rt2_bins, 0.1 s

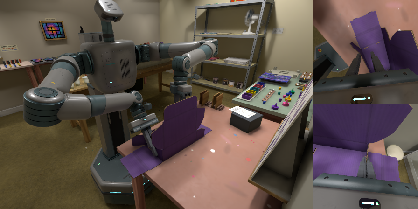R 588 -115 19, 63 -4 -77, -6 -100 0, 2. L 529 97 99, 9 -10 -99, 95 -29 11, 40. Base. Camera 999 -450 524, -68 58 -45, 66 75 -3

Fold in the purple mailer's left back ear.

0 128 128 128 128 128 128 255 131 132 128 131 120 104 176 128 128 128
